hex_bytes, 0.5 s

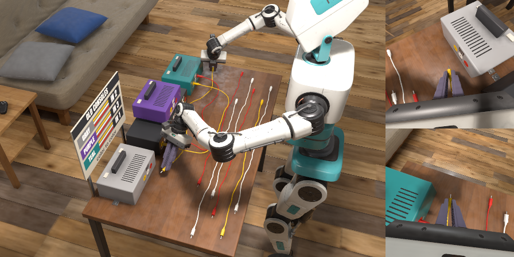R 101 1284 1782, 2 87 49, 99 3 -10, 11. L -120 1284 1091, -32 87 -38, -77 -1 64, 11. Base. Camera 1343, 0 70 72, 100 1 0

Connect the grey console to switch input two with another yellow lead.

39B75B3FFA4A7A14D1FFF92770C7176A980AA66FFF800800800
